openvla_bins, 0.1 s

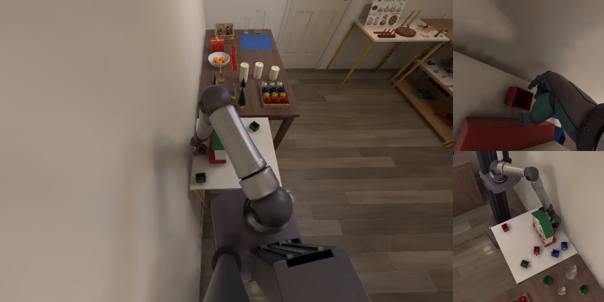R -175 -27 1025, 29 32 90, -92 -18 36, 42, tips 15 7 125, 15 86 125, 7 44 74, -10 40 66, -21 39 59. Base. Camera 935, 0 -50 -87

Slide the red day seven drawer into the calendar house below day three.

128 130 132 128 128 128 100 128 128 128 128 126 128 128 128 128 128 128 128 128 128 128 128 128 128
